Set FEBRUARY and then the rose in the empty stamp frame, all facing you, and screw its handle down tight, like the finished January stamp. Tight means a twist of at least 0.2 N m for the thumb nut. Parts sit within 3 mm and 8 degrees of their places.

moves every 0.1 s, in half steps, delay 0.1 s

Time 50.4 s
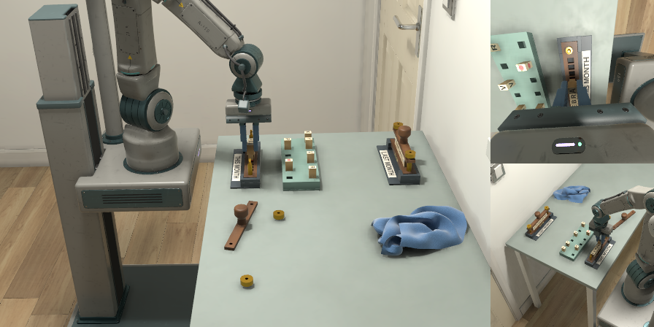C527 R495686626501600500400501504017e428573646

R500512500e520498520
R499514501e517500511
R500512500e511502500
R500512500e504504484
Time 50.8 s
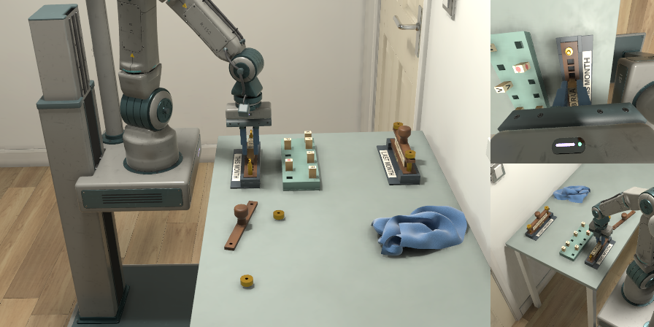C527 R495688626501600500400501504017e432572649

R500512500
R500512500
R500508500
hold
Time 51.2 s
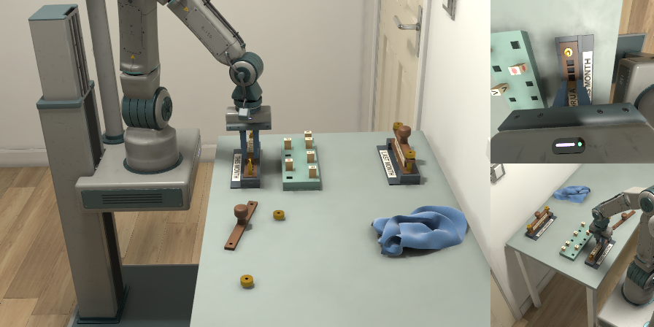C527 R495691626501600500400501504017e432573646

R500500500
hold
hold
hold
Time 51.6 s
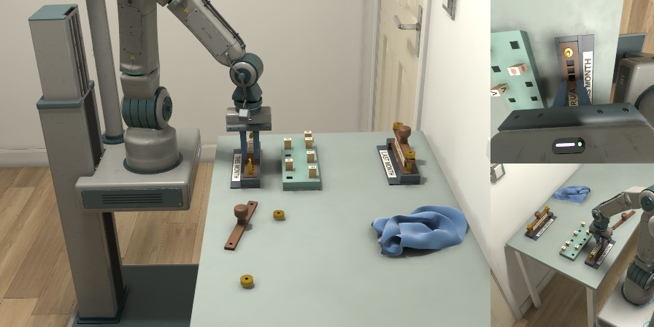C527 R495691626501600500400501504017e432573645

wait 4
R500502500
hold
hold
R500500500
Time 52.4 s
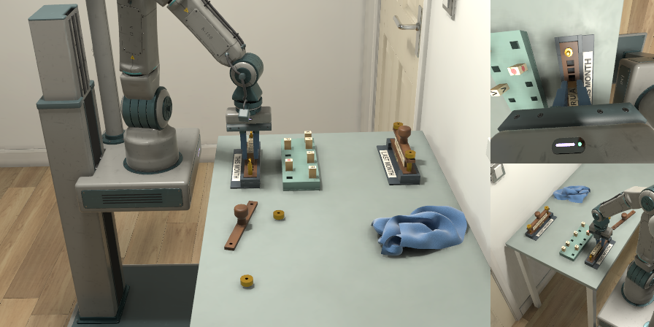C527 R495691626501600500400501504017e432573645

hold
hold
hold
R500500500500500500517
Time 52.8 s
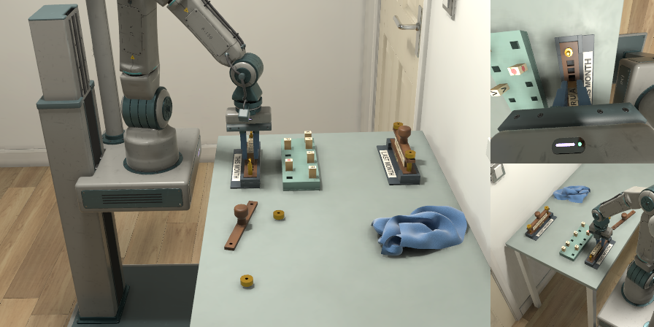C527 R495691626501600500400501504017e432573645

hold
hold
hold
R500486500e493498507
R501472499e482498507
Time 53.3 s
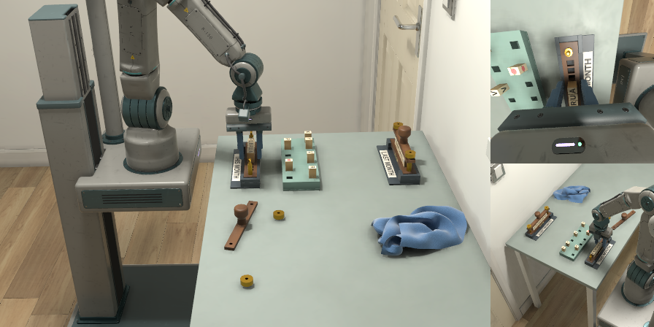C527 R495691626501600500400501504034e432573645

R506458497e472500497
R513454493e475502492
R521462487501500501500e504498516
R531476483e557496582
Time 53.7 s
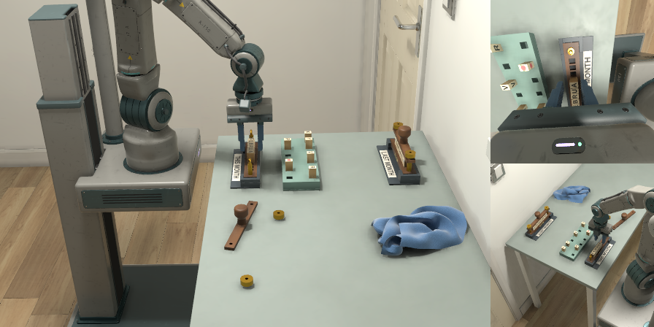C527 R496684625501600500400501504034e428573645

R539488480e604502642
R545496474e618518637
R548500471e602526584
R548504469e584524535
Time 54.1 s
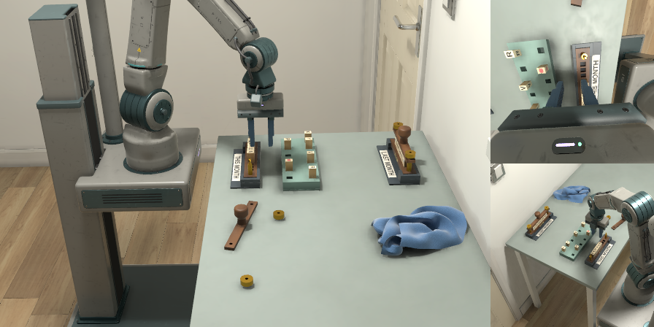C527 R503680621500600500400500503034e444574666

R561502464e588528517
R579504454e603540507
R590506446e607548497
R589506447e599548485
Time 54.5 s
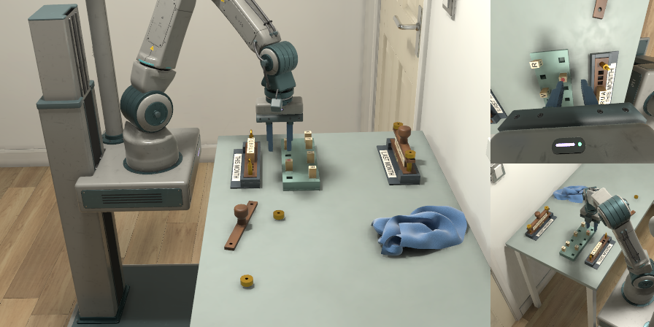C527 R515681614500600500400500503034e464580671

R572506459e575540481
R552510470e552530484
R530516481500502497500e532522490
R516522490
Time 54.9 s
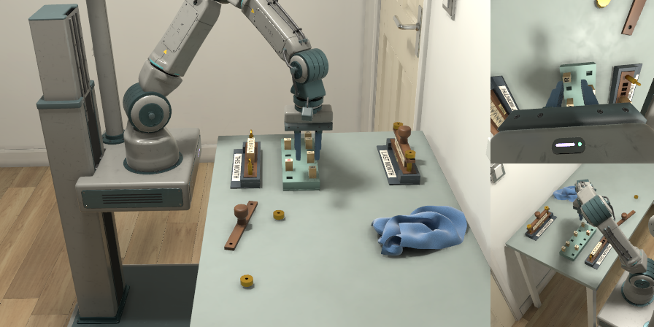C527 R530682605500600500400500503034e480589668

R504516496
R500508500500500500500
hold
hold
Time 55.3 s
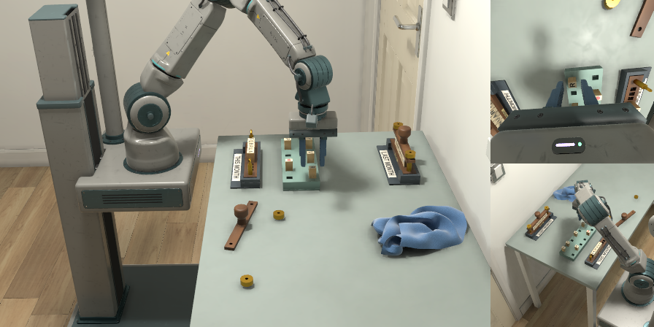C527 R532685603501600500400501504034e483591667

hold
R500498500
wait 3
R500508500
R500520500500498500500
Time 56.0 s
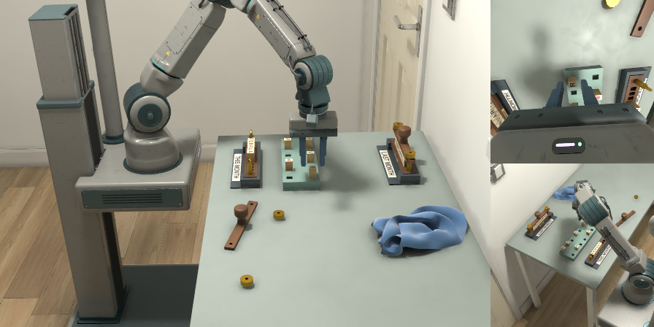C527 R532685603501600500400501504034e483591667

R500528500
R500530500
R500522500
R500514500
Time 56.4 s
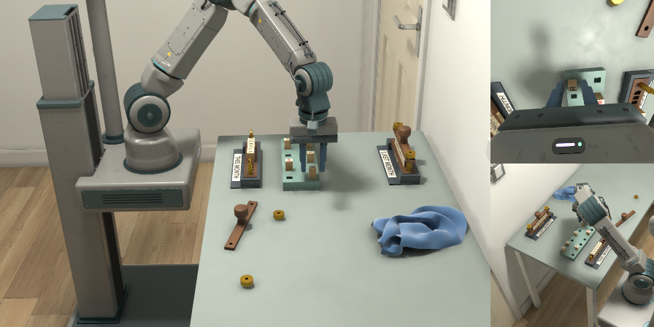C527 R532690603501600500400501503034e485592666

hold
hold
hold
R500500500500500500466
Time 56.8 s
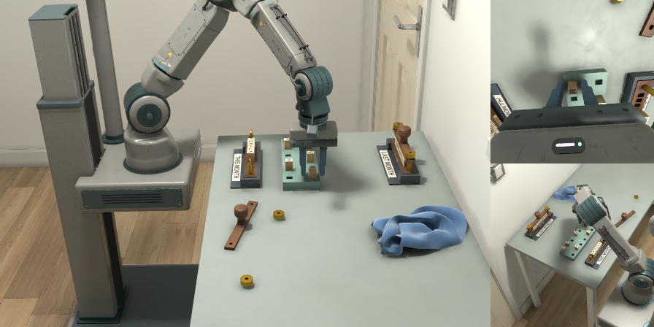C527 R532692603501600500400501503034e485592666

hold
hold
hold
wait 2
R500486500
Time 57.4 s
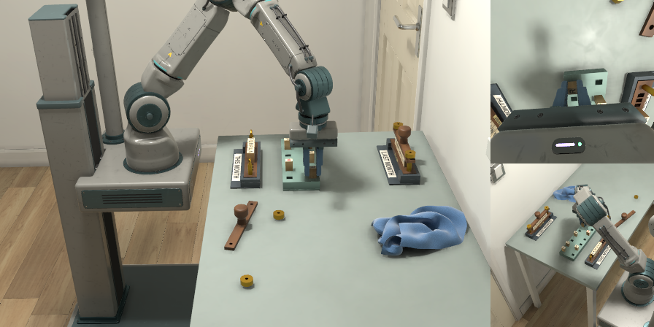C527 R532692603501600500400501503017e485592666

R499468501
R496444501e475482509
R492430503e466476511
R480432509
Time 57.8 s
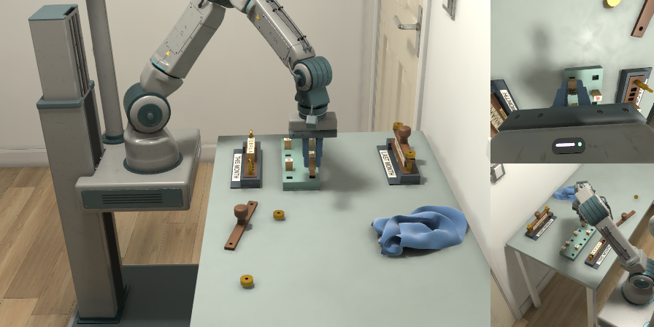C527 R532684604501600500400501503017e483590667

R468444516
R449464526
R434476533
R417488539e402458508
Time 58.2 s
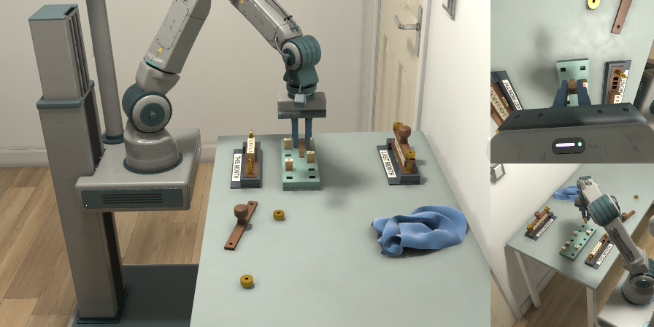C527 R524674608501600500400501503017e472584669

R410494540e390458498
R424500534499500501500
R445500524
R458498520e411478437
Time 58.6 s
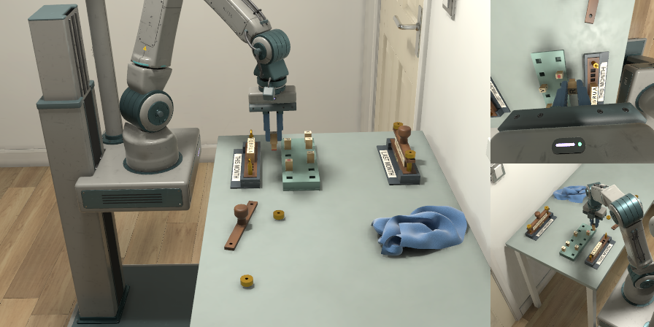C527 R508673615501600500400501503017e451575668

R459498519e389482390
R458502517e385496366
R458508517e406506396
R461518520
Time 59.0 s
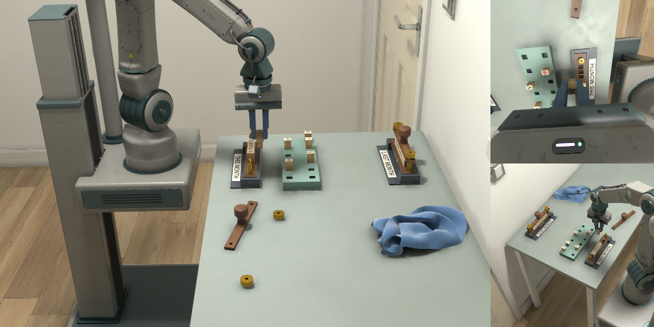C527 R500674619501600500400501504017e430572649

R470534516
R483544511
R494544506
R499534501
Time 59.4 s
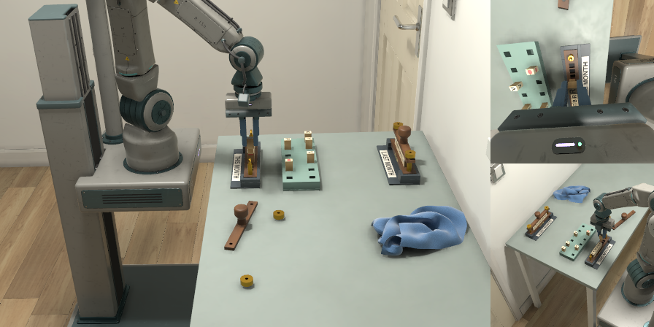C527 R495681622501600500400501504017e424573644

hold
hold
R500500500
hold
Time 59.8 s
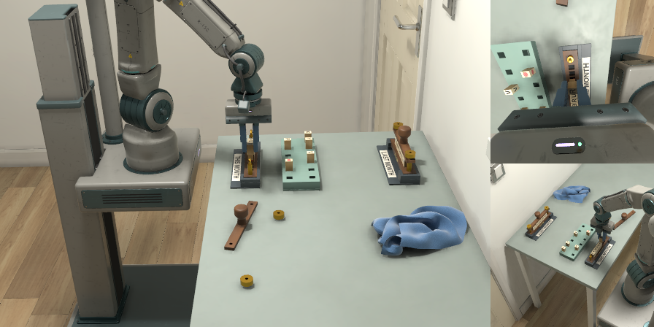C527 R495684622501600500400501504017e429572648

hold
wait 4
R500502500
R499504501
R499508501
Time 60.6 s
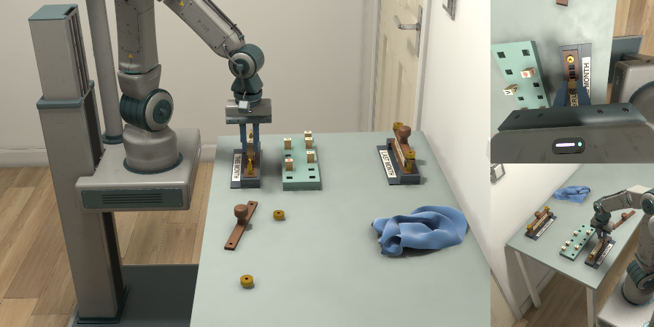C527 R495684622501600500400501504017e430572649

R499512501
R500514500
R500512500
R500512500e528502537
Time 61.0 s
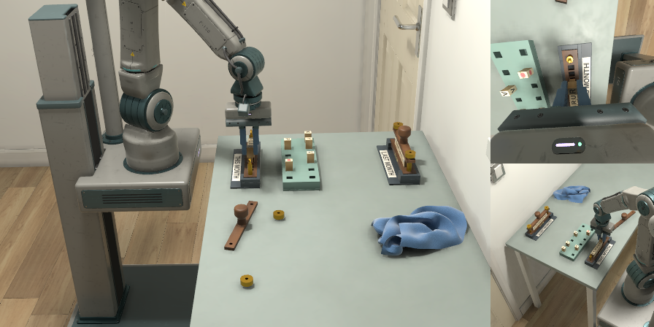C527 R495686622501600500400501504017e433572653

R500512500e528502534
R500514500e528504531
R501512501e526504525
R500512500e523504520
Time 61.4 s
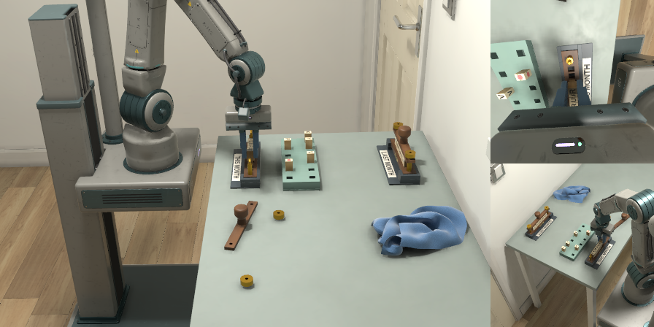C527 R495689622501600500400501504017e439572660

R500512500501500499500
R500512500
hold
hold
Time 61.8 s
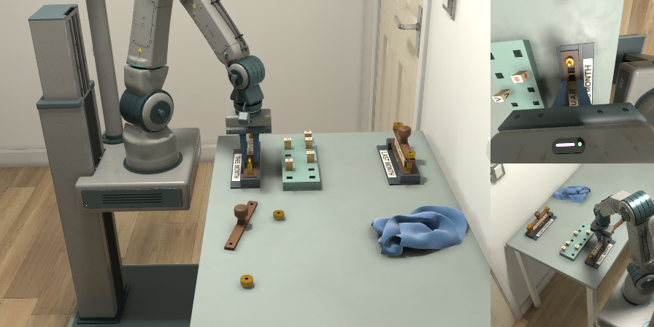C527 R495691622501600500400501504017e443573663

hold
R500500500500500500517
hold
hold
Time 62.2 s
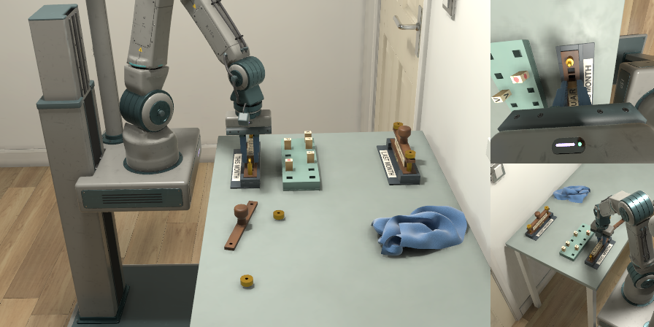C527 R495692622501600500400501504031e444573663

hold
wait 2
R500484500
R501466501
R506454503e416492408
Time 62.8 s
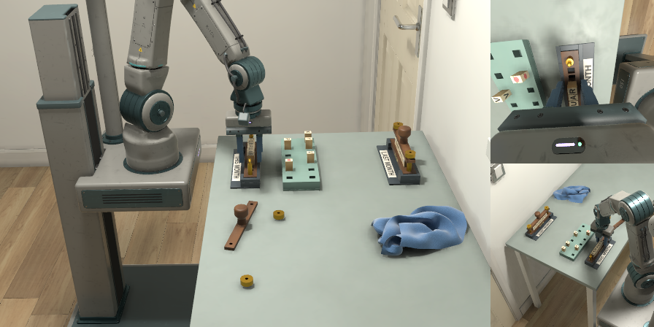C527 R495691622501600500400501504034e442573662

R511452506e426500410
R526458511e469502461
R538472521
R558488535499500501500e574500593
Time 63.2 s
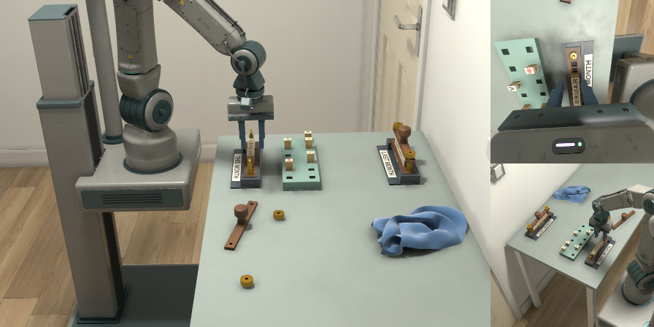C527 R497682624502600501400501504034e429572648

R574498542e598510620
R587504549
R594506550
R595506552
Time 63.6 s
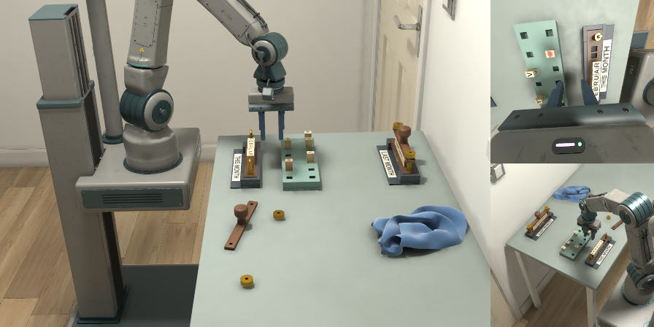C527 R511680631501600499400501504034e446574667

R591506550
R574506542
R552508529e545526531
R530516518
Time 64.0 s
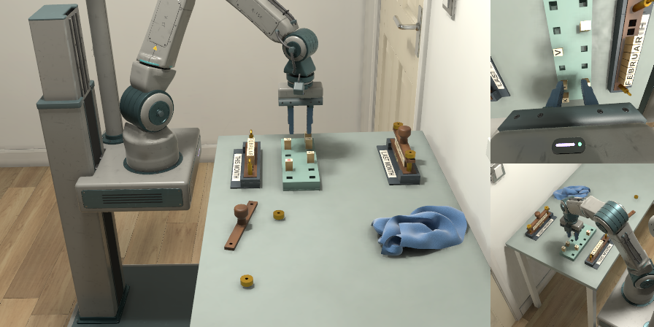C527 R529681641501600499400501503034e461580678

R517522508
R506518503
hold
hold
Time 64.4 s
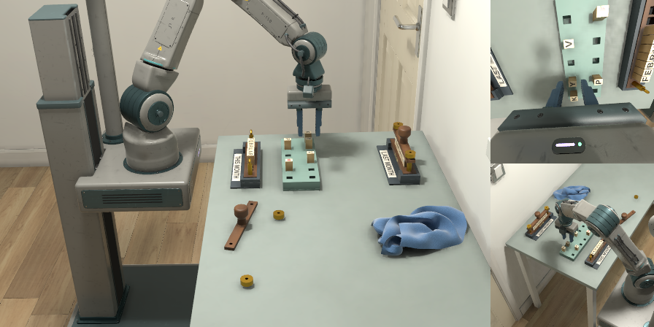C527 R534685643501600500400501503034e466583682

hold
hold
R500510500
R499520501
R499530501
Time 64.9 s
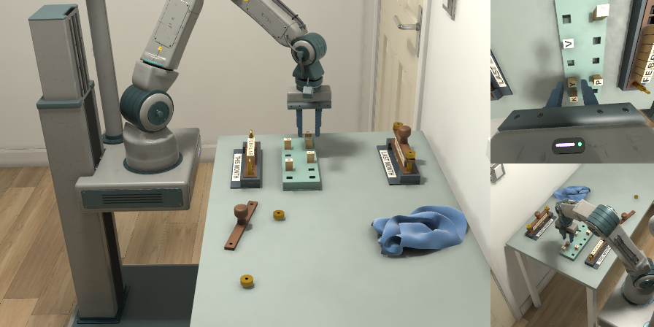C527 R534685643501600500400501503034e466583682

R500530500
R500524500
R500514500
R500506500
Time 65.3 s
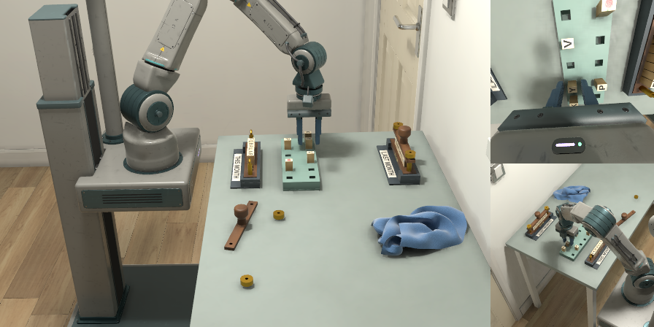C527 R534691644501600499400501503034e469585682

hold
hold
R500500500501500501466
hold
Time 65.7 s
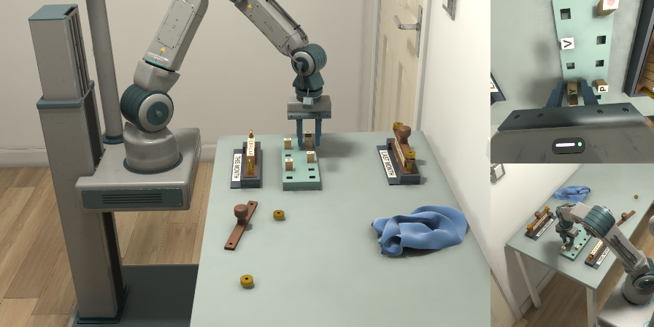C527 R534692644501600500400501503034e470585682

R500500500
hold
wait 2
R500484500
R499464499
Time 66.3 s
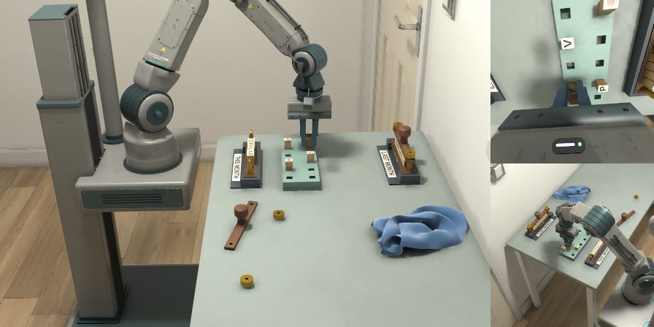C527 R534692644500600500400500503017e470585682

R496440496e463480495
R490426493e456476490
R480430486e450474482
R465446476e446472472
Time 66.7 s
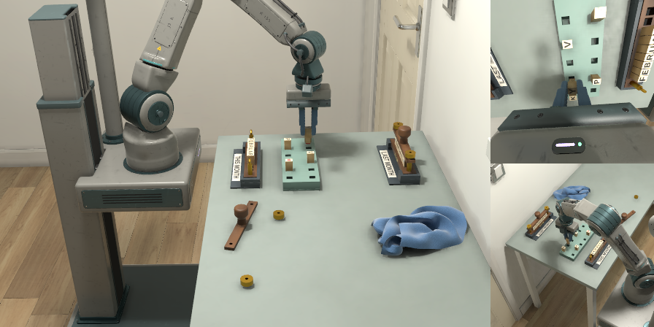C527 R533681643501600500400501503017e464582681

R446468463e442472462
R430480454500500500500e433470451
R416490442e423470435
R408496437
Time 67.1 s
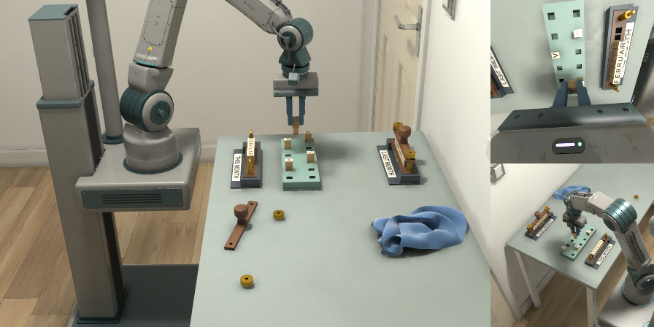C527 R523673637501600500400501504017e452576673

R405500437
R409500438e388492366
R425504448e406504393
R442510459e436508440
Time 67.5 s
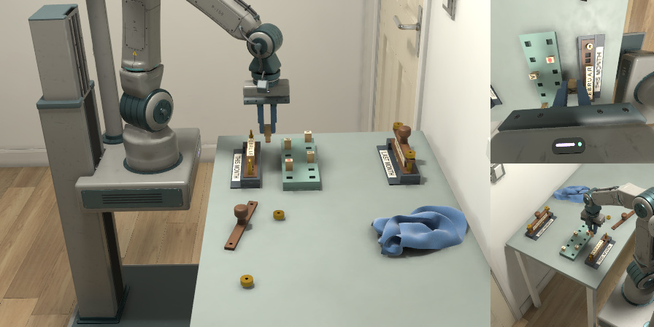C527 R504673624501600501400501504017e431572651

R463528478
R479542487
R492548497
R497540500
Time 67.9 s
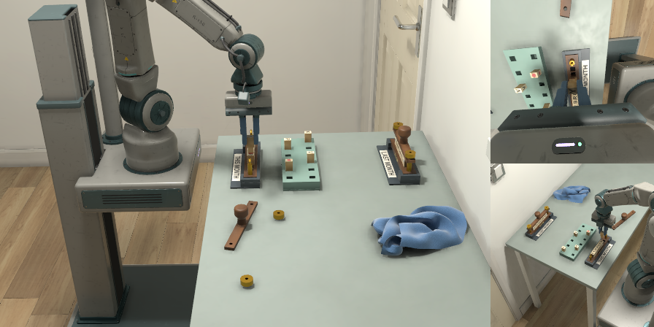C527 R495678618501600501400501504017e425573645

R500524500
hold
hold
hold
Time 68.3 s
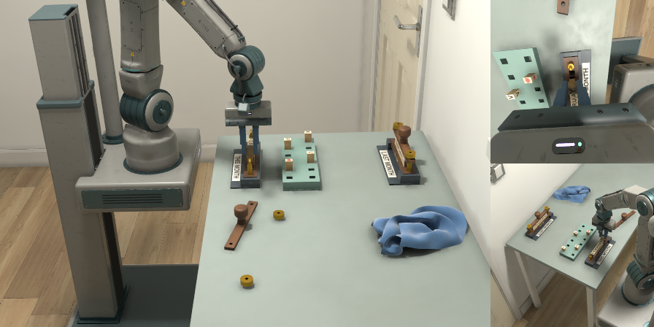C527 R495684619500600500400500504017e433572652

hold
R500500500
R500504500
R500508500
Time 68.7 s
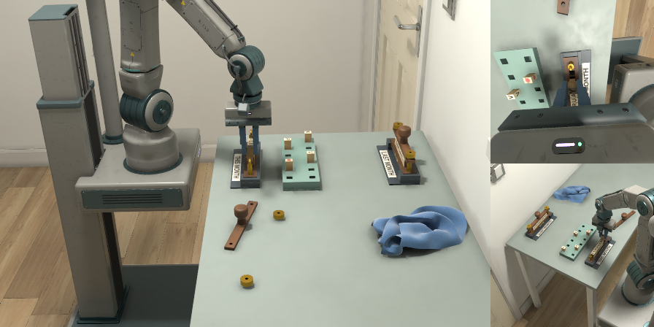C527 R495684618501600500400501504017e433572652

R500512503
R500512500e518500518
R500512500e517500514
R500512497e520502517
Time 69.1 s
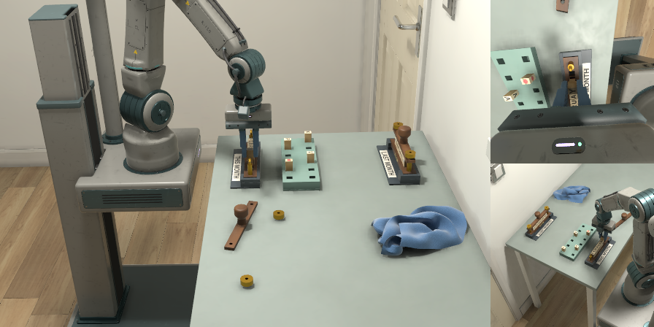C527 R495686619501600500400501504017e437572657

R501512501e523502520
R500514500e520502517
R500512500e520502514
R500512500e518504513
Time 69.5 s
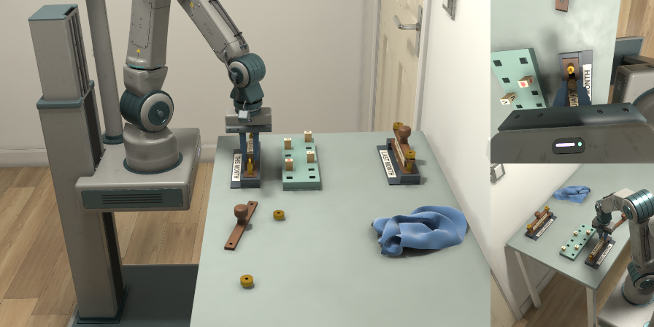C527 R495689619501600500400501504017e442573660

R500512500e517502511
R499512501e516504510
R500508500e510502507
Re503500503
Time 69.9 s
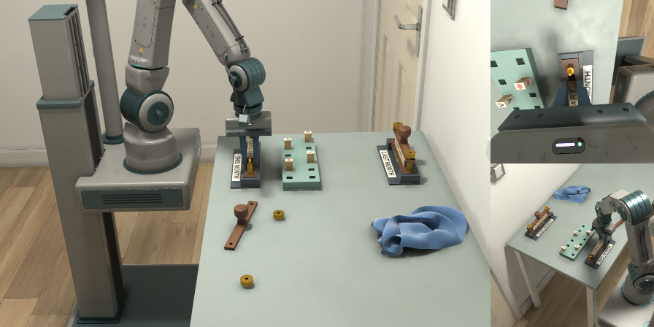C527 R495691619501600500400501504017e445574663

hold
hold
hold
R500500500500500500517
hold
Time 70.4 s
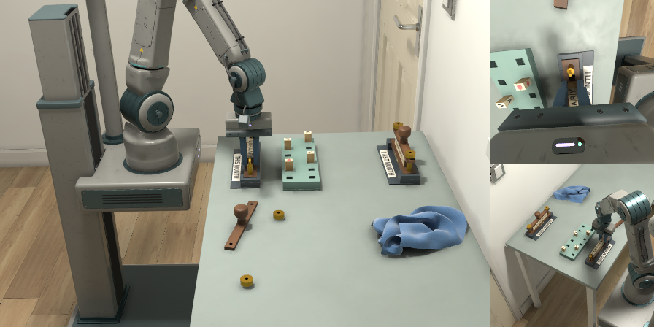C527 R495691619501600500400501504017e446574663

hold
hold
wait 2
R500482500
R500466500
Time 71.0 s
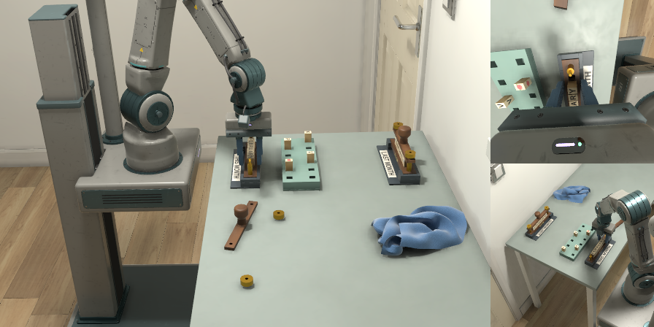C527 R495691619501600500400501504034e446574663

R507452499
R516452496
R534462494
R549478493
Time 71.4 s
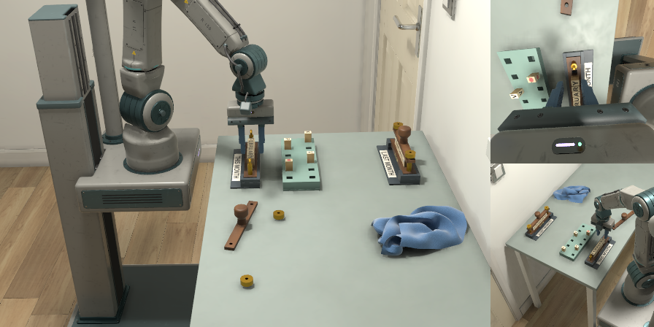C527 R497682618501600500400501504034e435572655

R576494491
R590502485
R581510484
R561514490
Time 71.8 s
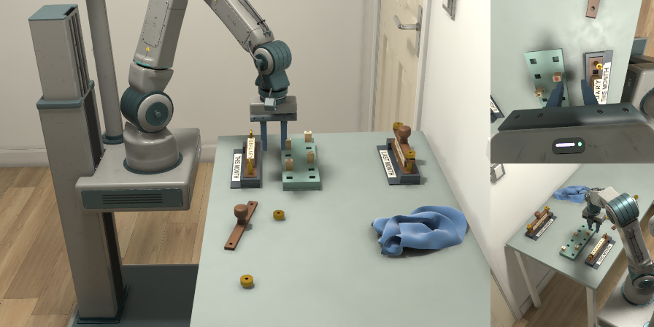C527 R512680615500600500400500504034e454576668

R534520494500500497500
R517524497
R504518499
hold
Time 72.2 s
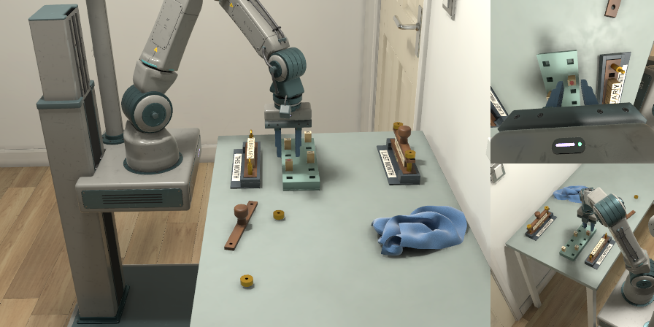C527 R518685614501600500400501504034e465581669

hold
hold
hold
R501510499
R503520497
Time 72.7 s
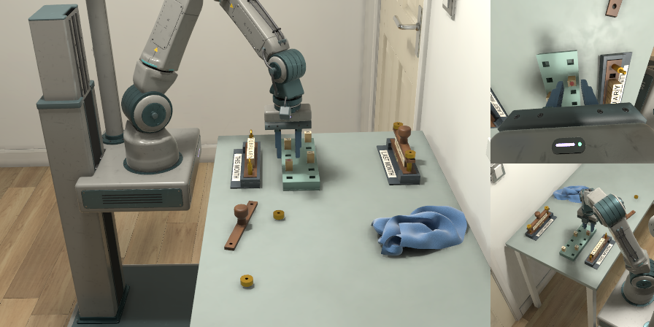C527 R518685614501600500400501504034e466581669

R503530497
R500530500e524512504
R500524500
R500514500
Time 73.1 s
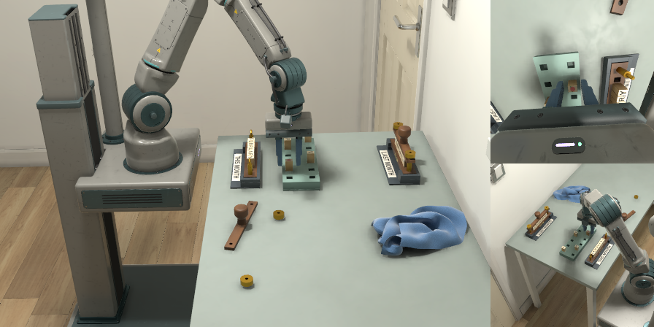C527 R519691614501600500400501504034e470583669

hold
hold
R500500500500500500466
hold
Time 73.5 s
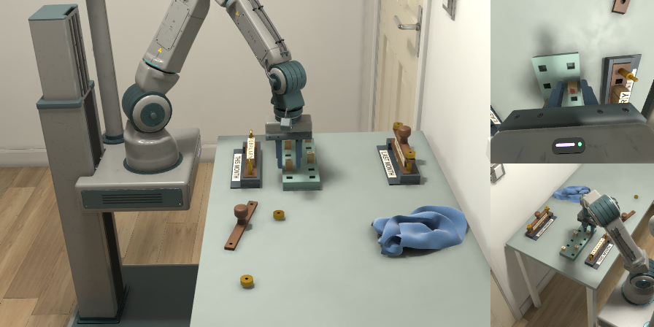C527 R519692614501600500400501504034e471583669

hold
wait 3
R500484500
R500464500
R494438500
